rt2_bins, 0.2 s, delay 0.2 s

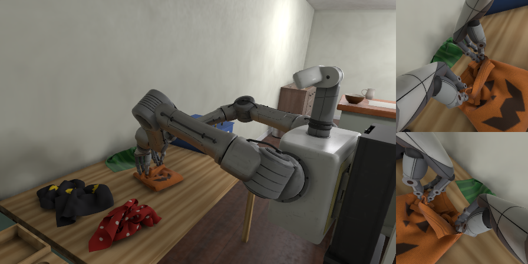R 806 -52 831, -14 0 -99, 89 43 -13, 0, tips 17 44 135, 26 56 136, 9 59 136, -11 51 132. L 772 66 831, -14 0 -99, -92 37 13, 0, tips 17 -41 134, 26 -56 136, 9 -55 136, -11 -51 131. Base. Camera -144 811 1426, 60 -74 -31, -76 -65 7

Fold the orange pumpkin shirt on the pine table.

0 128 128 128 128 128 128 131 126 112 129 128 140 127 128 135 128 128 135 127 128 128 128 128 128 128 126 127 144 129 128 115 128 127 116 128 128 123 128 128 128 128
